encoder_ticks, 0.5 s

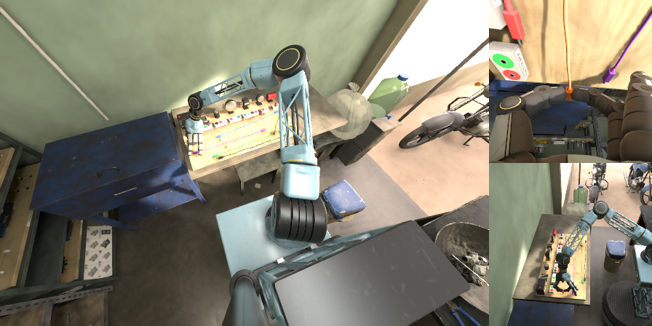R joints 26 68 62 99 134 -42 38, 709 289 57, -8 44 -90, -99 -14 1, 5, tips 0 -18 156, 30 107 171, 0 11 160, -30 95 176. Torso joints 552. Camera 5 180 848, 48 -17 -86, -33 -94 0
2346,2826,2753,3171,3573,1569,2485,5,0,-18,156,30,107,171,0,11,160,-30,95,176,552

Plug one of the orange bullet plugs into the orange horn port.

2289,2671,2719,3177,3550,1437,2618,0,0,0,146,30,108,171,0,-18,139,-30,95,176,552
